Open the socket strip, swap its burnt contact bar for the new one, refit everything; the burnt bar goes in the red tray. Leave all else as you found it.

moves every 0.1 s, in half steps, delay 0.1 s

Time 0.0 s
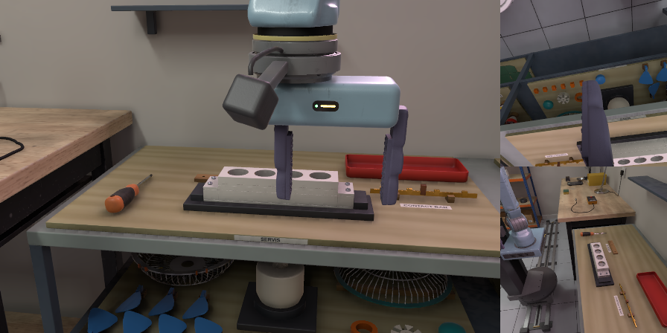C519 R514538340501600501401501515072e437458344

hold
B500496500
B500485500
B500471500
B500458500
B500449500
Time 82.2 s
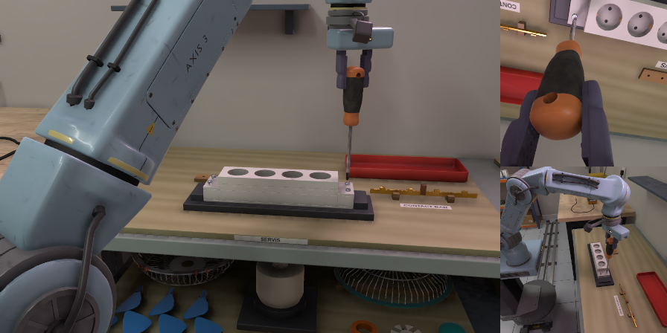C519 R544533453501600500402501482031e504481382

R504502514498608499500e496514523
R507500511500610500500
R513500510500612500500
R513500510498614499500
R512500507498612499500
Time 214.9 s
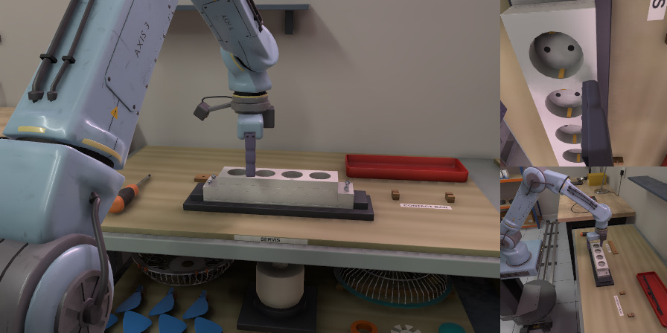C519 R497570459500600498488502599058e477478392

R379500484490422497500e465484489
R379500484491420495500e457486493
R381500485491420495500
R384500484492422493500
R380502487494420494500
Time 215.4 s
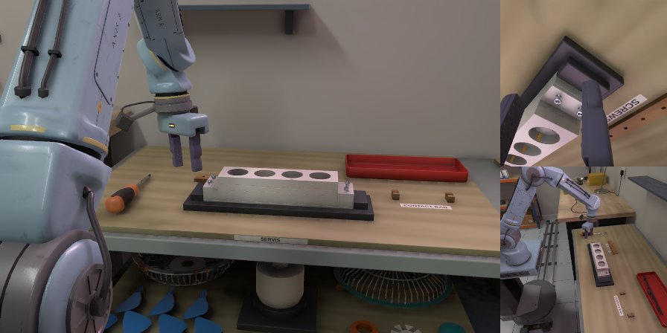C519 R465570454509599493423511563050e466475390

R383510486495426492500
R389522488497434493500
R407536489499450495500
R445546495499474497500
R472540497500490500500
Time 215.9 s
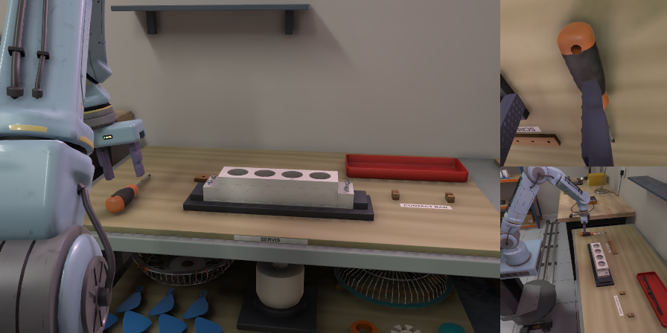C519 R439577452517598498403518516050e454477393

R489520498
hold
hold
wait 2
R502498501
hold
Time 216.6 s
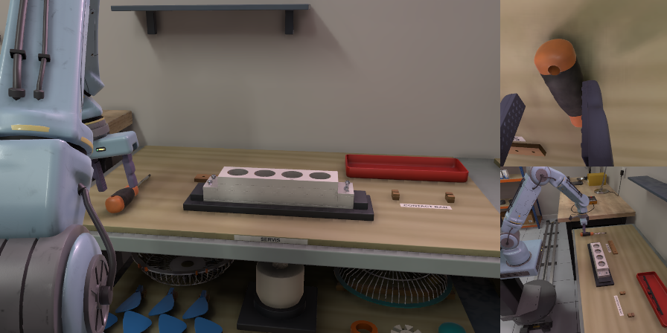C519 R437579451517598498403517515050e453478394

hold
hold
R501516498500498500500
R503534499500494500500
R505536499
R507530497
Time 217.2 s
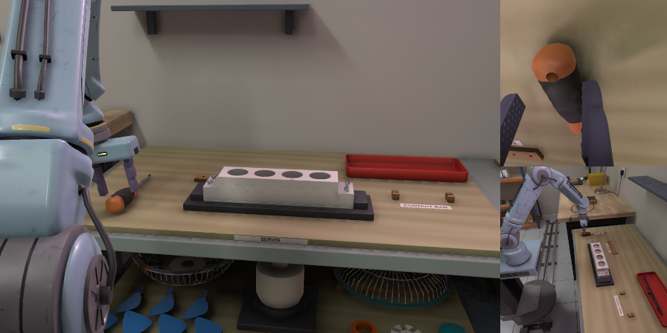C519 R438584451517598499402517512050e453480397

R508520498
R507512500
hold
hold
R500500500498500499460
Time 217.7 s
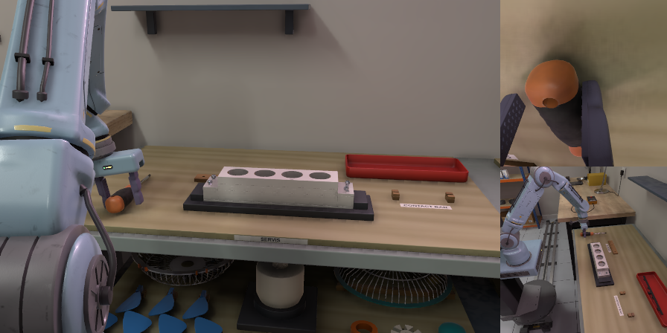C519 R439588451517598499402517512050e453481398

R500500500498500499460
R500500500500500500460
R500500500502500501460
R500500500500500500468
hold
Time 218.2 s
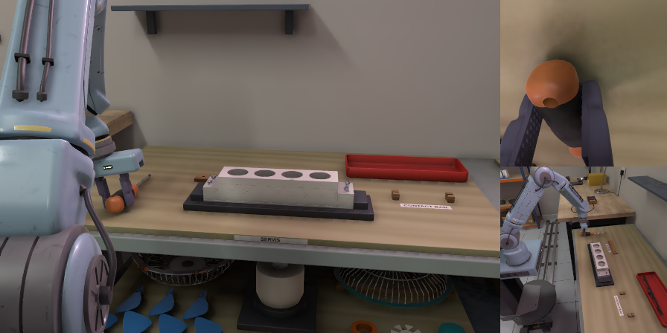C519 R439588451517598499402517512031e453481398

hold
hold
R500478507
R502454515501506503500
R504436521497528510500
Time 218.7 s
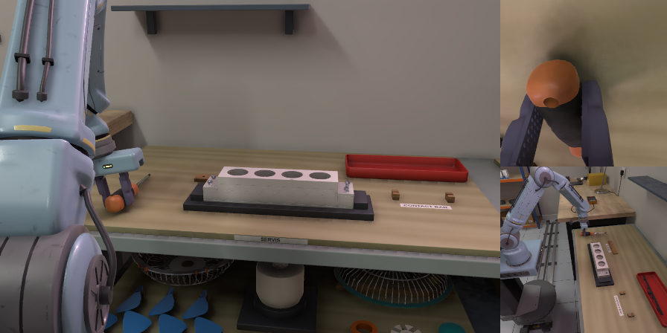C519 R439586452518598498402518512031e453481398

R502428524493552519500
R498434522491568527500
R498444520489574531500e541500497
R498450520489576531500e540500498
R498454522489578531500
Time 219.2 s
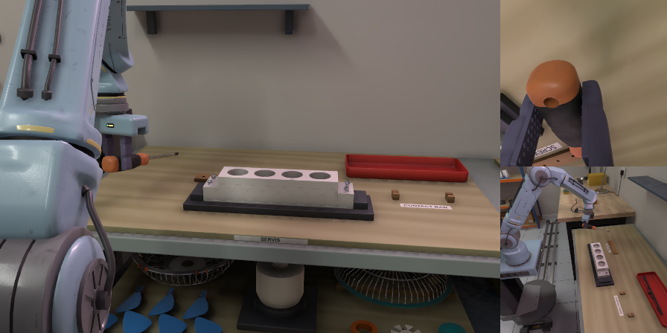C519 R439568458491599487422501563031e463478395

R497460521489576531500
R497464524489576531500
R497468524490576529500
R499472525490574529500
R503478527492564525500
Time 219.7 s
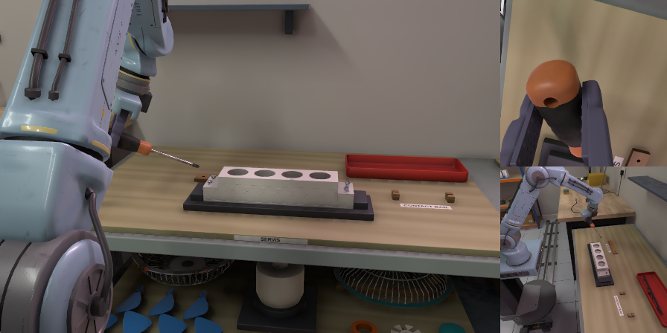C519 R438557464457590497484496599031e469477392

R507484527493550519500
R517500515497526510500
R527516502
R533516496
R534506494
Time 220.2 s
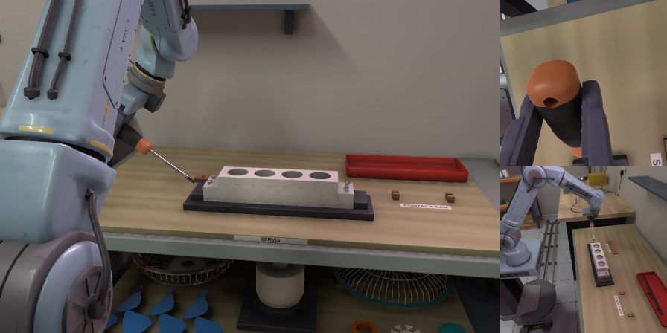C519 R443557468447584508515500599031e473477392

R529488494
R528470496
R538458495500500493500
R556452491498500485500
R569452490496500475500
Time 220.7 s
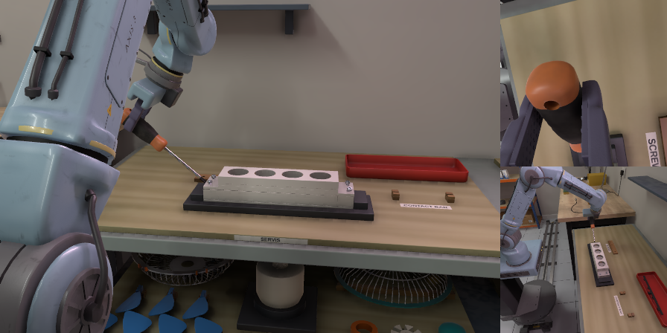C519 R452550467448585508515500599032e475474388

R582456488494500466500
R589464488493500456500
R590472489494500452500
R581478490494500452500
R572488489493500456500
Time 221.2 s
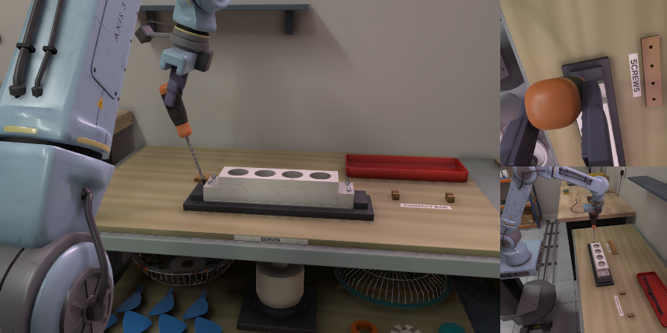C519 R473540463478598504515499599032e471471384

R553494492494500466500
R536496494497500477500
R517498499499500486500
R500500500
R495506501
